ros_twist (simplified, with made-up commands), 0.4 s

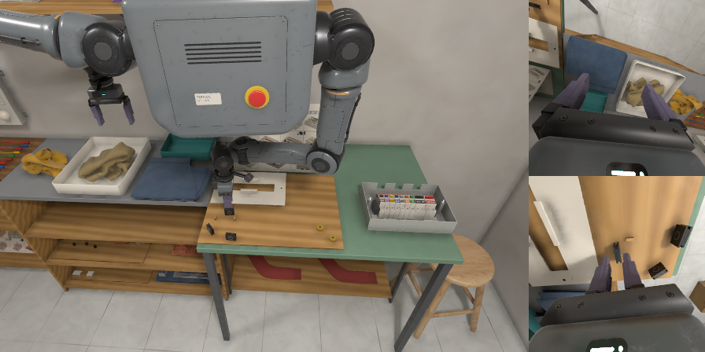R 201 74 76, 1 0 -100, -100 0 -1, 24. L 310 436 378, 0 0 -100, 0 100 0, 94. Base. Camera -668 -65 926, 77 0 -64, -2 -100 -3

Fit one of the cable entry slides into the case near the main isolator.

right_twist: {linear: {x: -0.001, y: 0.003, z: -0.060}, angular: {x: -0.01, y: 0.02, z: -0.02}}
right_gripper: {position: 0.024}
left_twist: {linear: {x: 0.000, y: 0.000, z: 0.000}, angular: {x: 0.00, y: 0.00, z: 0.00}}
left_gripper: {position: 0.094}
cmd_vel: {linear: {x: 0.000, y: 0.000}, angular: {z: 0.000}}
